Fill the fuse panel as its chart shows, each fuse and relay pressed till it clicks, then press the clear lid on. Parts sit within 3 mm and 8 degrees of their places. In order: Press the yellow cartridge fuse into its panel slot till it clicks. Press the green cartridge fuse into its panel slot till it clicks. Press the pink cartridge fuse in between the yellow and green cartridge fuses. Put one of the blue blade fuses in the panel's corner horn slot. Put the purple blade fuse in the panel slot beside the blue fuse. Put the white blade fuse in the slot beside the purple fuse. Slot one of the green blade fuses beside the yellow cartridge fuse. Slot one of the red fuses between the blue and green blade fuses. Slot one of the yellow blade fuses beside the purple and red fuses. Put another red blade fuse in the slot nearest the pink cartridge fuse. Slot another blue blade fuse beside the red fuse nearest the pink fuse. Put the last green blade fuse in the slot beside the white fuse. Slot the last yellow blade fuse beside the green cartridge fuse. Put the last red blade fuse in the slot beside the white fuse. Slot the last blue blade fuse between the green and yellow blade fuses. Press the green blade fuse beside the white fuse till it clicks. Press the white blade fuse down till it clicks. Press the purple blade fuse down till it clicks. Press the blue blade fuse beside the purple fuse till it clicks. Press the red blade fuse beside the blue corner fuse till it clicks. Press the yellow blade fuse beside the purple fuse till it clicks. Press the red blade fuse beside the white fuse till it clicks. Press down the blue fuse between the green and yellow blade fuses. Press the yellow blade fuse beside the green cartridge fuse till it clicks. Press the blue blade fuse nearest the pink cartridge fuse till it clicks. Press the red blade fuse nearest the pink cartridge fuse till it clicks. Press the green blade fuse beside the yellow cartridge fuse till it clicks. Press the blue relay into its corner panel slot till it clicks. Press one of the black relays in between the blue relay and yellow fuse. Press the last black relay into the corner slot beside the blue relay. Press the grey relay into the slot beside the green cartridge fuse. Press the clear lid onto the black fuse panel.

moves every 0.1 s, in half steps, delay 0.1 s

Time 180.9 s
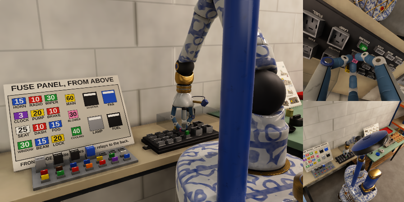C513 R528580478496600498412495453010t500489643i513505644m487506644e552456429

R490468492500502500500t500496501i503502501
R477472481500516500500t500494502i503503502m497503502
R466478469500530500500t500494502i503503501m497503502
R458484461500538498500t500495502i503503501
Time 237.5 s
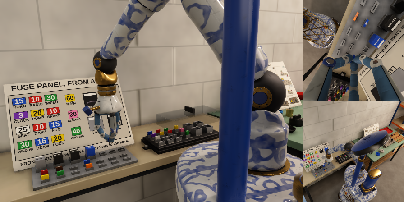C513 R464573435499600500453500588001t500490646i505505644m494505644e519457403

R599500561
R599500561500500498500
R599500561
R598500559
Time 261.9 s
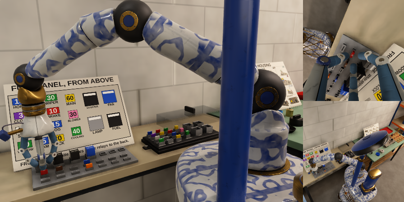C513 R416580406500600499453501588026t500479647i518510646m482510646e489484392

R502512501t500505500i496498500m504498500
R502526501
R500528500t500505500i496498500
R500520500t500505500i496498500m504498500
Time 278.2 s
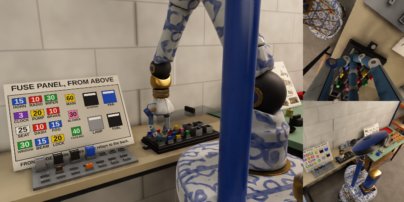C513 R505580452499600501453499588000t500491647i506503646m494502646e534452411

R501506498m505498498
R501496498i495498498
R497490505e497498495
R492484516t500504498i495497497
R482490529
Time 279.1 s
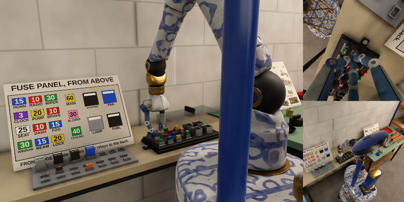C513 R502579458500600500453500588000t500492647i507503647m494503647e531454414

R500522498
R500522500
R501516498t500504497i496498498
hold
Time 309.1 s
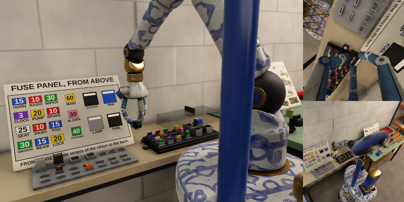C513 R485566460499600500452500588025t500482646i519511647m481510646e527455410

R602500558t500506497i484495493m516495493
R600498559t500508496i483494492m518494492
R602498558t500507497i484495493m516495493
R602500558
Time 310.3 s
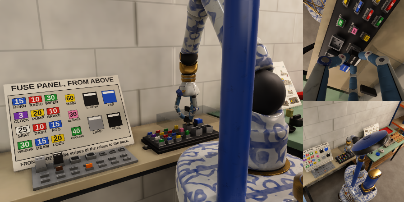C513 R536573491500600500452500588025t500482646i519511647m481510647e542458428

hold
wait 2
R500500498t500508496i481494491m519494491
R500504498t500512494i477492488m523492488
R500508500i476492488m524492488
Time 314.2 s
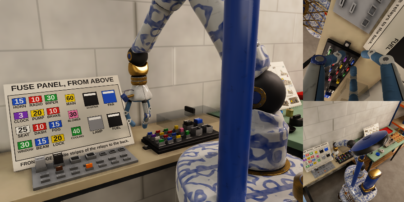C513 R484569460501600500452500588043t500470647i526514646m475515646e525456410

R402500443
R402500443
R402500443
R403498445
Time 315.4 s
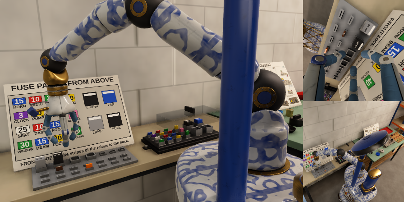C513 R423572424501600500453501588043t500470647i526514646m475515646e493479398

R488524493
R498512500
hold
hold
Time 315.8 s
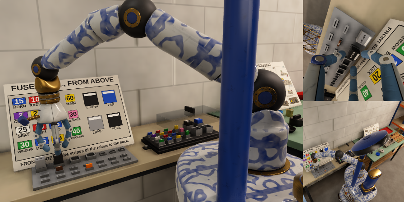C513 R420576422500600500453500588043t500470647i526514646m475515646e492482398

hold
R500514500t500505500i496498500m504498500
R502528500
R501530498t500505500i496498500
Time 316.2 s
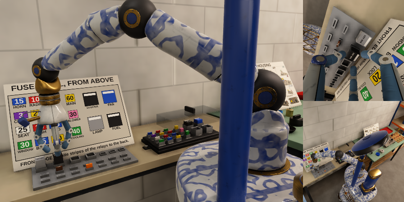C513 R420578422500600500453500588039t500473647i524513647m476514646e492482398

R500520500t500505500i496498500m504498500
R500510500t500505500i496498500m504498500
Rt500505500i496498500m504498500
Rt500505500i500501500m499501500
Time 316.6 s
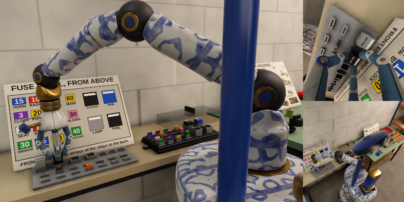C513 R420581422500600500453500588030t500479647i521511647m479512647e491484398

Rt500503498i495498498m504498498
Rt500508496i488494495m511494495
Rt500511494i482489491m518489491
Rt500512494i481489490m519489490
R500496500m518491491
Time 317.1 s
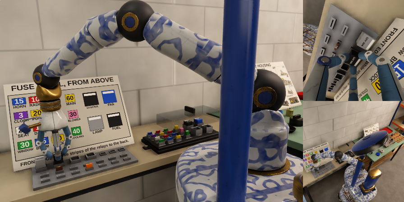C513 R420582422500600500453500588025t500482646i519510646m480510646e491484398

R500482500i482491491
R504464501
R520442508
R539432518
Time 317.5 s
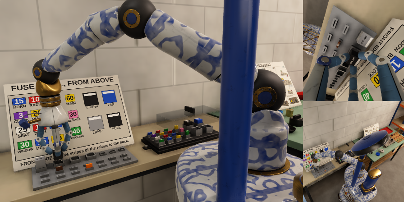C513 R422575422500600500453500588025t500482646i519510646m480511646e493480398

R565444530e549440497
R587464539
R599484545
R603494546
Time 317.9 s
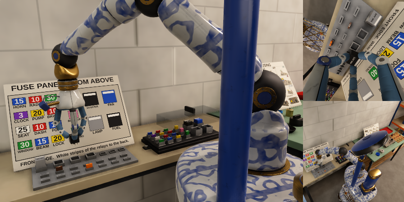C513 R435566429499600500453500588025t500482645i519510646m480511646e502470398

R603500546
R603500546t500511495i481492490m519492491
R603500546
R603500546
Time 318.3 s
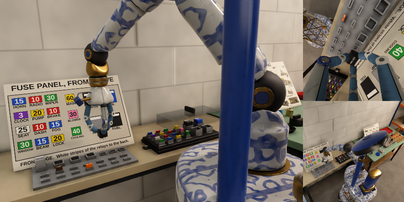C513 R457566439499600500453499588025t500482645i519510646m481511646e514460401

R603498546
R601498546
R601500546
R601500544
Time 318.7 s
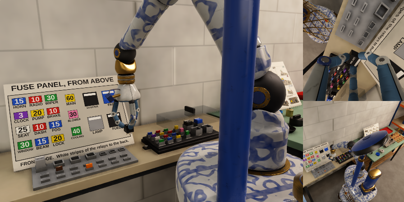C513 R481566450499600500453499588025t500482645i519510646m481511646e528453405

R601500546
R601500546
R601500546
R603500544
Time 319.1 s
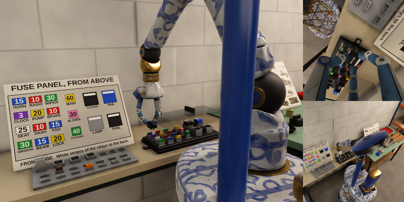C513 R502566460499600500453499588025t500482645i519510646m481511646e536450407

R601498546500500498500
R599498545
R601500546i481493490m519493491
R603500546
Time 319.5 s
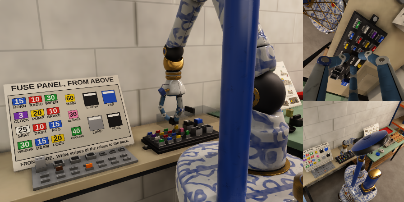C513 R521566468500600500452500588025t500482645i519510646m481511646e541450410

R601500546
R599500545
R596504543e514510532
R590508541e511514537
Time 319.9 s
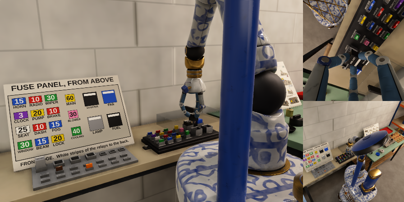C513 R542566478500600500452500588025t500482645i519511646m481511646e547450415

R567522532
R546532520
R521532510
R505524503
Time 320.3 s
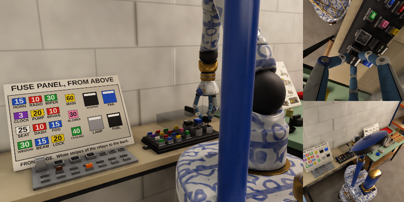C513 R555572484500600500453500588025t500482645i519511646m481511646e549453423

R500514500500500500500t500510496m520493491
hold
hold
hold
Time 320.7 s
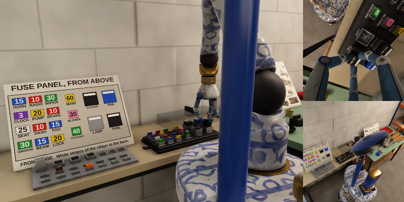C513 R555574484500600500452500588025t500483646i519511646m481512646e549455426

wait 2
R500502500t500516492i473489484m527489485
R502506500t500517491i471488482m529487483
R502508501t500517491i470487482m529487482
R500510502
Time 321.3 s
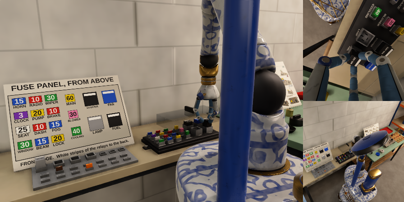C513 R555575484500600500452500588024t500484645i519511646m481512646e549455426

R500510500
R500510498
R500510498
R500512500
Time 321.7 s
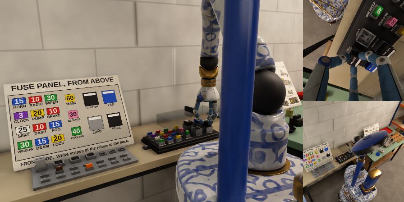C513 R555577485500600500452500588024t500484645i519511646m481512646e548456427

R502514500
R502516500
R500520500
R500522500
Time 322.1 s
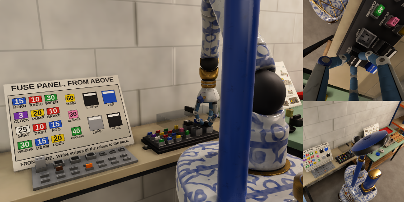C513 R555578485500600500452499588024t500484645i519511646m481512645e548456428

R500522500t500518490i473484483m526484484
R500522500
R500524500
hold
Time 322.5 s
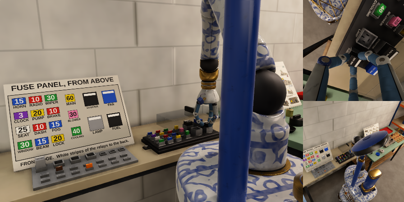C513 R555579485500600501453499588023t500483645i519510645m481511645e548457429

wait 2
R500512500t500509496i486492494m514492494
R500504500t500499500i499500500m501500500
R500500500i501500500m500501500
R500494500t500499500i501501500m499501500
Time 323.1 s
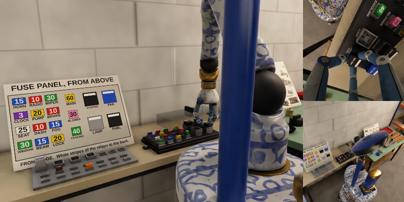C513 R555579484500600500452500588026t500482645i520510646m480511645e548457429

R500478500t500498500i501501500m499501500
R493464496t500498500i501501500m499501500
R465458483t500492501i504504500m495503500
R434462470t500491501m496503500
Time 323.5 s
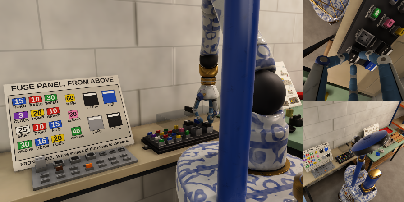C513 R552573483500600500453500588032t500479645i522512646m478512646e548454423

R410476459m497502501
R398490452t500496501i502501501
R396498452
R396500452
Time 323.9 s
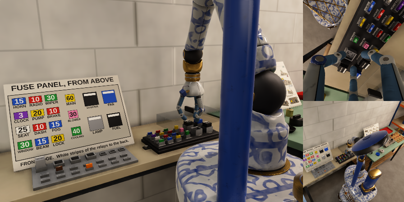C513 R535569475500600500453500588042t500471646i526514646m474515646e545451416

R396500452
R396500452
R396500452
R396500452e460506479
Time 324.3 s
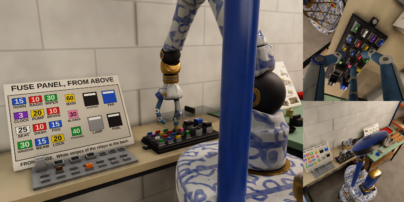C513 R513569464500600500453500588043t500471647i526514647m474515647e539450411

R397500454
R396500452
R396500452
R396500452
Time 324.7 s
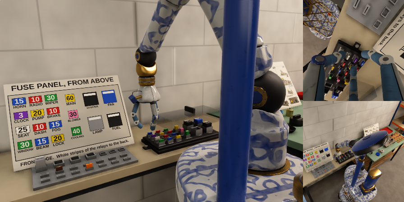C513 R491570454501600500453500588043t500471647i526514647m474515647e530452407

R394500453
R397498454
R394500453
R396500452
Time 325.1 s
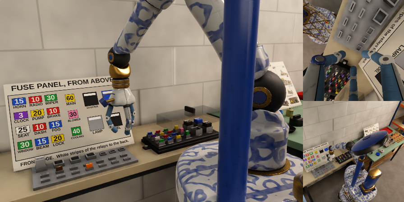C513 R469569444501600500453501588043t500471647i526514647m474515647e521456404

R394500453
R394500451
R396500452502500501500
R396500452
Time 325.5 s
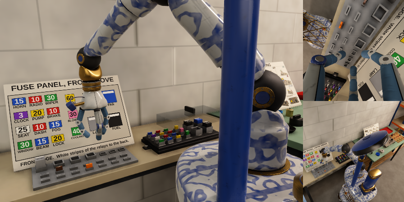C513 R444570432501600500453500588043t500471647i526514647m474515647e506465400

R396498452e444552478
R394500453e442560479
R396504452
R404508457
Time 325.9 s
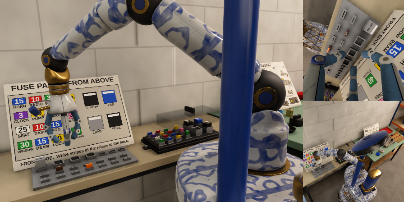C513 R422570422501600500453500588043t500471647i526514647m474515647e494478396

R420516465
R440524473
R466526485
R486524495
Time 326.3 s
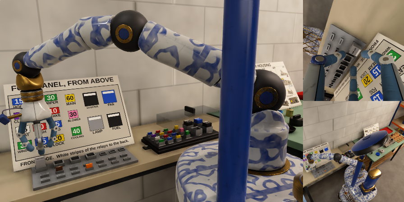C513 R409574415501600500453500588043t500471647i526514647m475514647e486492395

R496514501
hold
hold
hold
R502512500t500505500i495498500m504498500
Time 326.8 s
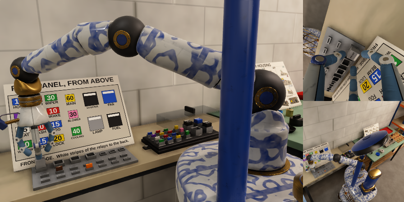C513 R409576416500600500453500588043t500471647i526514647m475514647e485493395

R502526500
R502528500t500505500i495498500m504498500
R502520500t500505500i495497500m504498500
R500510500t500505500i495497500m504498500
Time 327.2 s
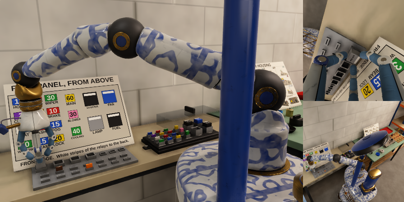C513 R409580415500600500453500588034t500475647i522513647m478513647e485494395

R500504500t500505500i499500500m501500500
Rt500505500m500501500
Rt500502499i495497498m504498498
Rt500506497i487492494m512493495
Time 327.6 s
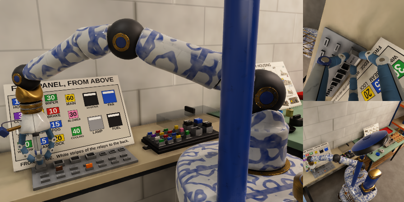C513 R409581415500600500453500588029t500481647i521512647m478512647e485494395

Rt500510494i481489490m518489491
Rt500513494i480489490m520490491
R500496500i481491490
R500482500
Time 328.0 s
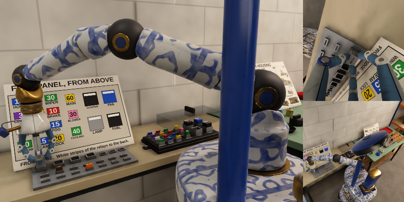C513 R409581415500600500453500588025t500482646i518509646m480510646e485494395

R502464501
R518442508i481491490
R539432518
R566442530
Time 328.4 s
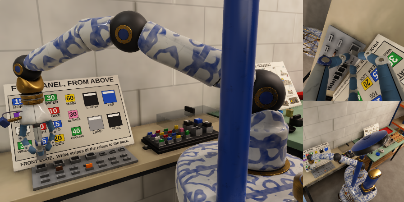C513 R411573417500600500453500588025t500482646i518510646m480510646e487490395

R588464541
R599484545
R603494546
R603500546
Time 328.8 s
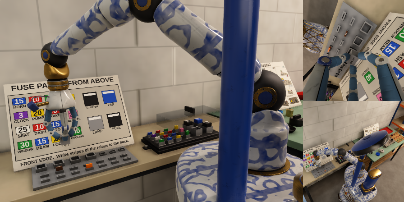C513 R429566425499600500453499588025t500482646i518510646m480510646e498473397

R601500546
R601500546
R601500546i480492490m520492490
R603500546
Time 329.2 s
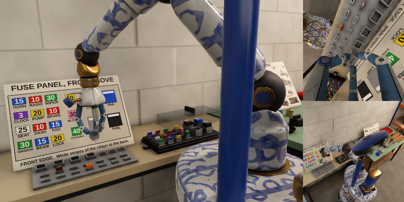C513 R451566435499600500453499588025t500482646i518510646m480510646e511462400

R601500546498500499500e547472509
R603500546
R601500546
R601498546
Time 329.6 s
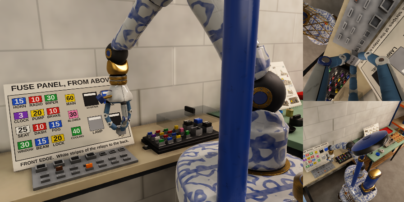C513 R474566446499600500452500588025t500483646i518510646m480511646e524454403

R601500546
R601500546
R601500544
R599498545
